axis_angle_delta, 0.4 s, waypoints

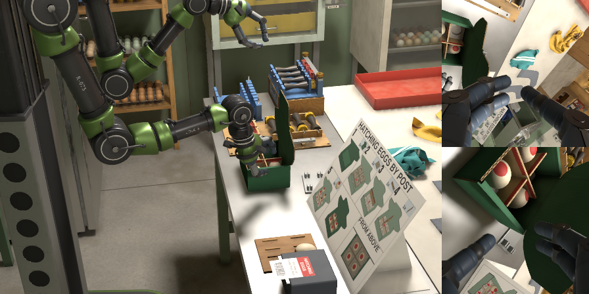R 567 33 121, 45 58 -69, 25 66 71, 46, tips 0 -32 146, 12 30 146, -12 31 146. L 560 279 400, 63 -11 -77, 71 49 51, 11, tips 0 15 145, 12 -14 147, -12 -14 147. Base. Camera 505 -1558 1051, -4 87 -48, 100 2 -4

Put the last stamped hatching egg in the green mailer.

right position: 1.5 -7.6 -1.7; rotation: 0.74 0.12 -0.67 32.6; gripper: 4.6; thumb: 0.0 0.0 -0.1; index: 0.0 -0.1 0.0; middle: 0.0 0.0 0.0
left position: 0.0 0.0 0.0; rotation: 0.83 -0.11 0.55 0.1; gripper: 1.2; thumb: 0.0 -0.1 0.0; index: 0.0 0.1 0.0; middle: 0.0 0.1 0.0
base: 0.0 0.0 0.0
